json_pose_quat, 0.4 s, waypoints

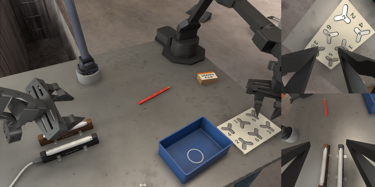R 313 -142 168, -24 68 -70, 96 4 -29, 66. L 561 362 90, 6 1 -100, -80 -60 -5, 36. Camera 740 -198 598, -62 38 -69, 52 85 0
{"right": {"position": [0.313, -0.142, 0.168], "rotation": [0.358, -0.677, -0.625, -0.153], "gripper": 0.066}, "left": {"position": [0.561, 0.362, 0.090], "rotation": [0.019, -0.894, 0.448, -0.023], "gripper": 0.036}}

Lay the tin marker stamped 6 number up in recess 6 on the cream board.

{"right": {"rotation": [0.357, -0.677, -0.625, -0.154]}, "left": {"position": [0.539, 0.365, 0.138], "rotation": [0.047, -0.881, 0.442, -0.162], "gripper": 0.050}}
